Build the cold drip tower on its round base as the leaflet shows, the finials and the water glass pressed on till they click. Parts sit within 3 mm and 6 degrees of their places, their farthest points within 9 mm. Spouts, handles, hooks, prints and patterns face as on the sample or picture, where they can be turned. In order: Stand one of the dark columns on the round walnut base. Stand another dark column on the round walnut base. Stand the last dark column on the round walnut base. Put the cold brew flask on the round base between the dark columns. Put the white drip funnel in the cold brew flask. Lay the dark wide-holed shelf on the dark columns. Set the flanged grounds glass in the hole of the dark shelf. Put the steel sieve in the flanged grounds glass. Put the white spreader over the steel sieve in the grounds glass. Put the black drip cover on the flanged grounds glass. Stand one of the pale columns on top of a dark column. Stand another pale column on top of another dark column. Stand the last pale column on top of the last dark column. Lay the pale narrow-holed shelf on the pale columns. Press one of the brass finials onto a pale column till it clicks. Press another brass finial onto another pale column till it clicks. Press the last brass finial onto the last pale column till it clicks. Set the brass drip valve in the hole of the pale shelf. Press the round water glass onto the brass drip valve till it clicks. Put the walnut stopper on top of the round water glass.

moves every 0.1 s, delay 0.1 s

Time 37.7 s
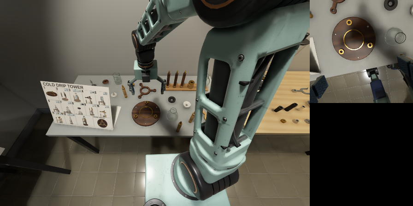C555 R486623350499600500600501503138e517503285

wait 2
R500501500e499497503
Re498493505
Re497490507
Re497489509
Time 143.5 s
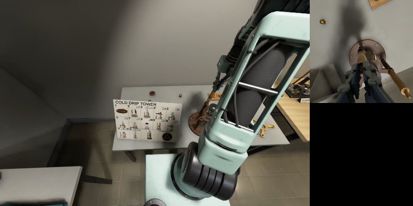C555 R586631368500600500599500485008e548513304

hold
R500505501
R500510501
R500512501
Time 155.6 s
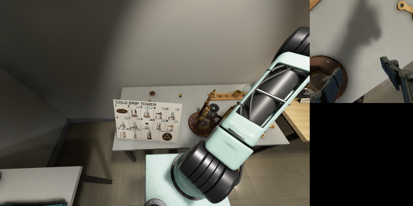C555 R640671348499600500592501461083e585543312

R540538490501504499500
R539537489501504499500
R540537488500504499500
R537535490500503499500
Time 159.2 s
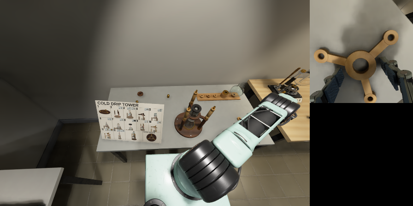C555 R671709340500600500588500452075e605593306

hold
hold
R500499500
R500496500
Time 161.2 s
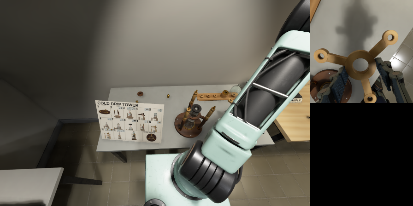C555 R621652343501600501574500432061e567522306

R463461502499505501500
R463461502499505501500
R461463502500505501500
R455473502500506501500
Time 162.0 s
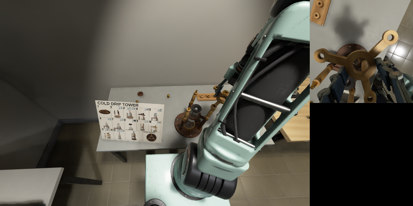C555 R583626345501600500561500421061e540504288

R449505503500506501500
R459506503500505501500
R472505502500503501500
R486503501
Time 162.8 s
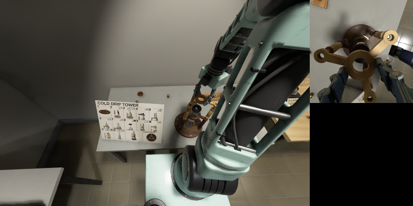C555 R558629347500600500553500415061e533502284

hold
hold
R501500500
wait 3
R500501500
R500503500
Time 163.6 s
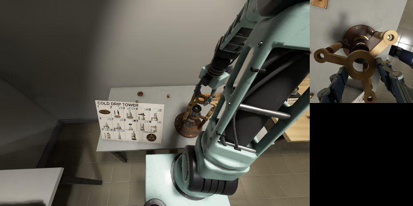C555 R558629347500600500553500415061e533502284

R500505500
R500505500
R500505499
R499505499
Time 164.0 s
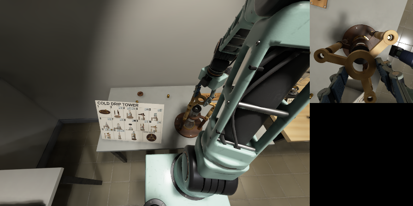C555 R558631347500600500553500415061e533502285

R499506500500501500500
R500506501
R500506500
R500505500
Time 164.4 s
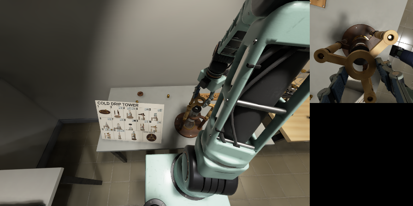C555 R558633346500600500553500415061e533503287

R500505500
R500505500
R500505500
R500504500
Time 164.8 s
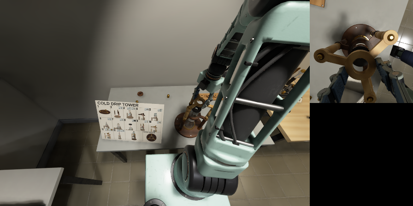C555 R558636346500600500553500415061e533503289

hold
hold
R500501499500500500513
hold
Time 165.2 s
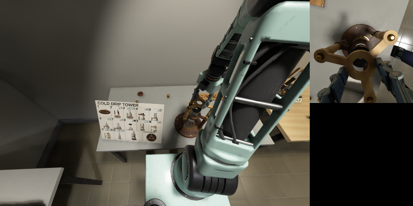C555 R558637347500600500553500415061e533504289

hold
hold
R500499500
R500492501
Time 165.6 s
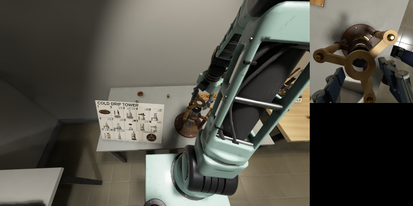C555 R558637346500600500553500415075e533504289

R499484502
R490478510
R479477521500500500467
R471488532
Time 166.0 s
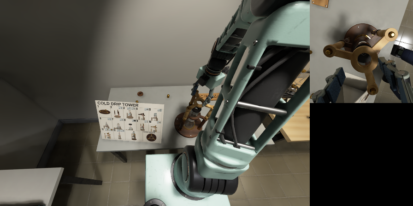C555 R555629350500600500553501415074e532502286

R467502539
R469516541
R473525539
R478534535
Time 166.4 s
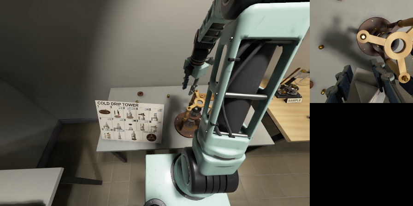C555 R542632366500600499553499415042e529506296

R483540531501500500500
R485544531
R487544531
R488544531
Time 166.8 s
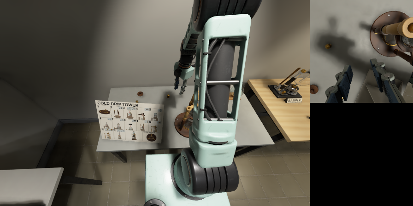C555 R534649380500600499553499415042e525517314

R489543531
R490543532
R491543532
R493543532
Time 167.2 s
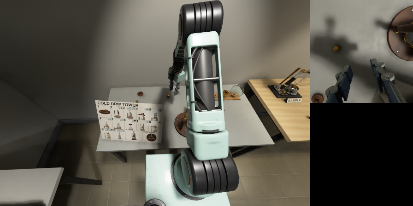C555 R529669394500600499553499415042e523534330

R494544533
R495543533
R497540532
R499534526
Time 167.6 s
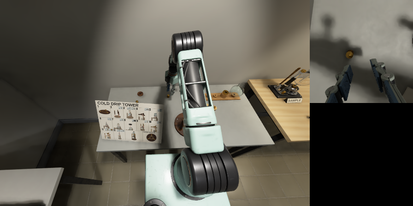C555 R526687408500600499553499415042e521555342

R500523518
R501512510
hold
hold
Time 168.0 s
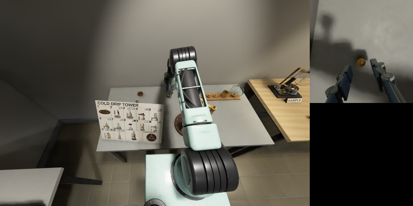C555 R526696415500600499553500415042e522571346

R500499500
R500501500
R500507501
R500515501
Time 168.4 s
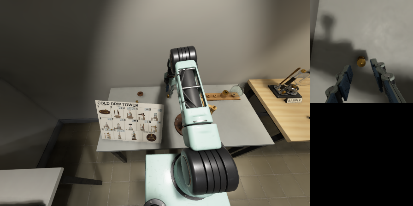C555 R526697415500600500553500415042e522570346

R500521500
R500523500501500500500
R500519500
R500514500
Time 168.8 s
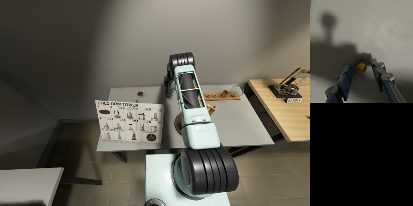C555 R526706415500600500553500415042e522577347

R500508500
hold
hold
R500500500500500500468
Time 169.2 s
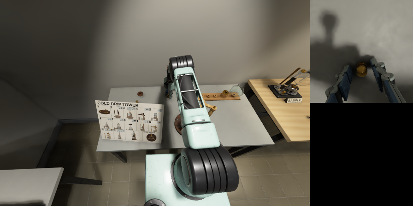C555 R526708415500600501553501415042e522580348

hold
hold
hold
hold
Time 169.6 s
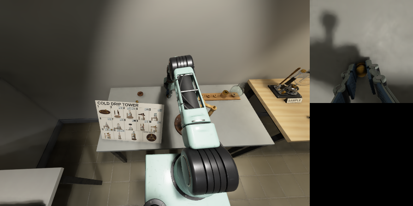C555 R526708415500600501553501415021e522580348

hold
R500499500
R500496500
R502490500
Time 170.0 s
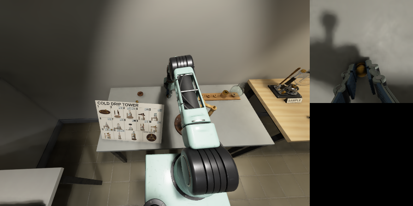C555 R526708415500600501553501415020e522580348

R510481496
R519472491
R527466486
R531463483
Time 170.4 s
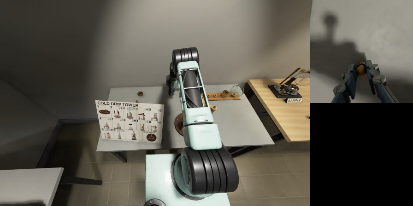C555 R531699412500600501553501415020e524572347

R533462481
R532462479
R530464478
R530463477
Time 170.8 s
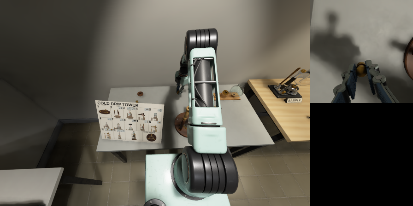C555 R545682404500600502552501415020e532553341

R528463475
R527463474
R526463473
R524463472
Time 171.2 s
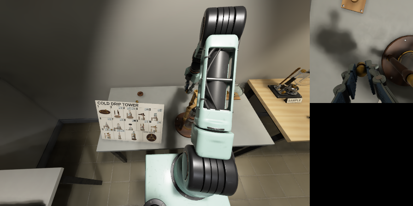C555 R558666392500600502553501415020e538537332

R521464470
R520464469
R518463468
R517463467
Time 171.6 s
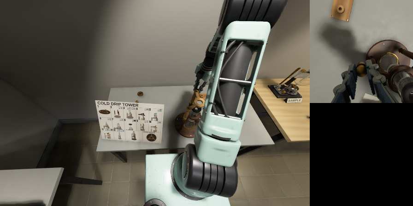C555 R567649379500600502553501415020e541522319

R515463464
R513465463
R511468461
R511471458
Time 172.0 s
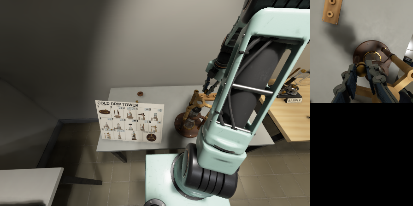C555 R573633363500600502553501415020e541511302

R508482454
R506494454
R504501461
R502503473
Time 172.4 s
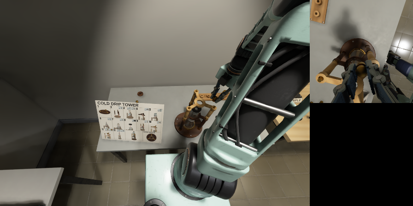C555 R577627343500600502553501415020e539503286

R501502487
hold
R500500500
hold
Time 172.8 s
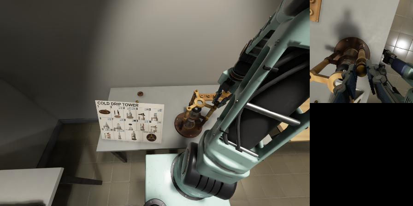C555 R577628338500600501553501415020e538501281

hold
R500504500
R500509500
R500512500
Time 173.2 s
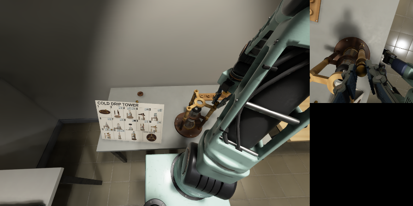C555 R577629338500600501553501415020e538502282

R500512500
R499511499
R499510499
R499510499
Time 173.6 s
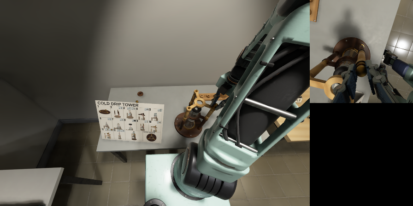C555 R577633338501600501553501415020e540503285

hold
hold
R499504499
R499500499
R499499499
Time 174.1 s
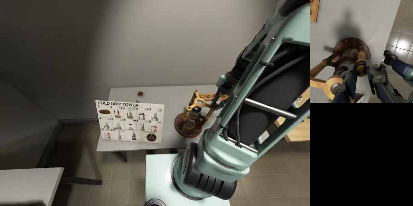C555 R577633338501600501552501415020e540503285

hold
hold
hold
R499499499500500500513
hold
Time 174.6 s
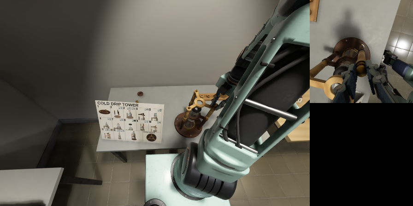C555 R577633338501600501552501415020e539502284

R500499500
hold
hold
hold
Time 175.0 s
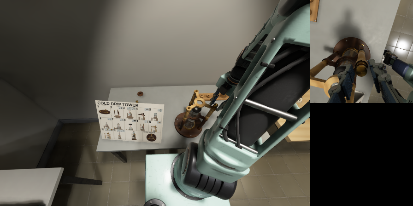C555 R577633338501600501552501415034e539502284

R500492500
R500478500
R492469504500499500500
R477471511500497500500
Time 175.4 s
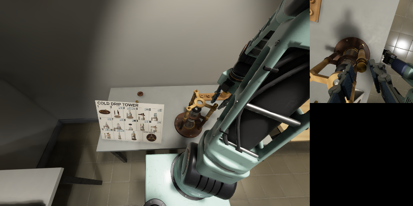C555 R577626338501600501553501415034e538501281

R464482518499495500508
R456497522499494500500
R454509524500494501500
R455515524500495501500
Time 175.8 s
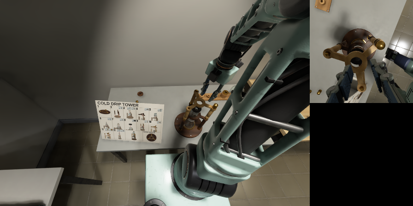C555 R560621346501600501559500419042e534500277

R455518523500495500500
R455521522500495500500
R457524522500495501500
R461528521501495501500
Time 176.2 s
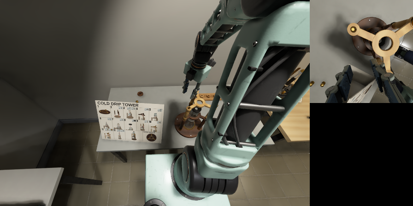C555 R540629356501600500565499424042e531503287

R461531521501494501500
R461531520500494501500
R461531520501495500500
R462531519501495500500
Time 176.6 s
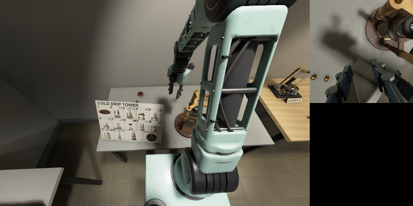C555 R523643365500600499571499430042e526509302

R461531519501495501500
R460532520501495501500
R461531520500495500500
R462530520500495500500
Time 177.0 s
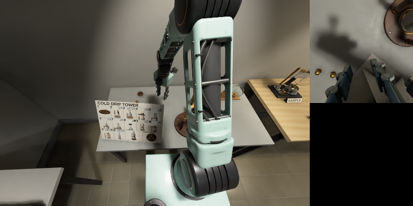C555 R505657374500600499576499435042e518519315

R462531520501495501500
R462531520501495501500
R461531520501495501500
R460531520501495500500
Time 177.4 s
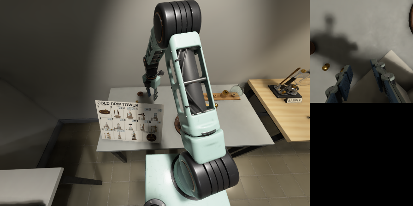C555 R489671383500600499581499441042e508533326

R460532520501495500500
R461531520501495501500
R463530520501495501500
R462530520501495501500
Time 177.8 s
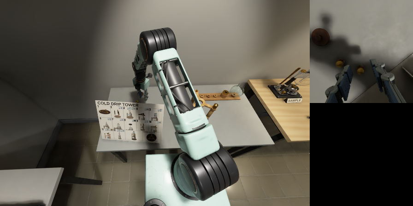C555 R471685391500600499585499448042e498550334

R467526516501496500500
R476519512501497500500
R486511508
hold
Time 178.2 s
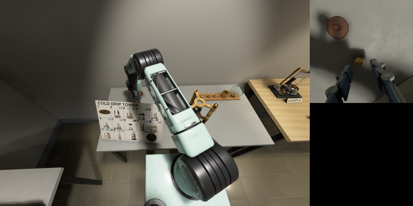C555 R458695398500600499588499453042e490568337

R500501501
hold
R500500500
R500504500
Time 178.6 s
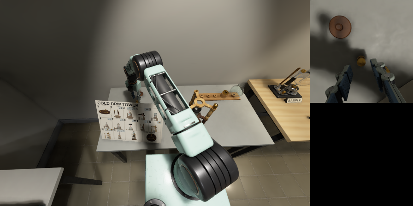C555 R458696398500600500588500453042e489570338

R500512501500500501500
R501520501
R501524501
R500522500
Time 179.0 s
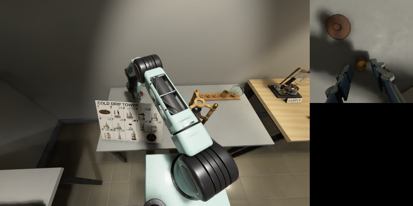C555 R458702398499600499588500453042e489574338

R500517500
R500511500
hold
hold
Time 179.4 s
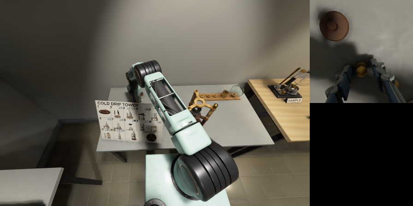C555 R458709398499600499588500453042e489581339

R500500500500500500468
R500500500
hold
hold
hold
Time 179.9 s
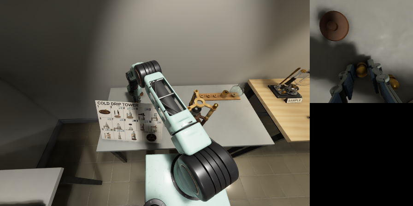C555 R458709398499600499588501453023e489581339

hold
R500499500
R500495500
R502490499
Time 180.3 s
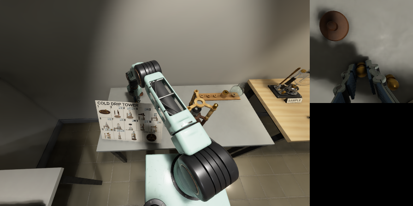C555 R458708398499600499588501453021e489581339

R512480496
R523471494
R533466491e523454499
R537466488
